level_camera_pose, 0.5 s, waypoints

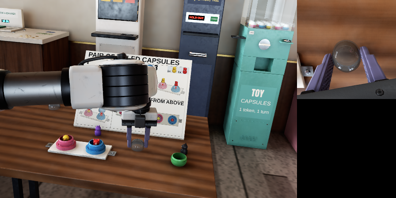R -5 470 846, 0 100 0, 100 0 10, 45. Base. Camera 497, 2 35 94, 100 -6 0
R499617461500600500600500510045 B500500500

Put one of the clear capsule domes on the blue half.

R483603459500600499600500510038
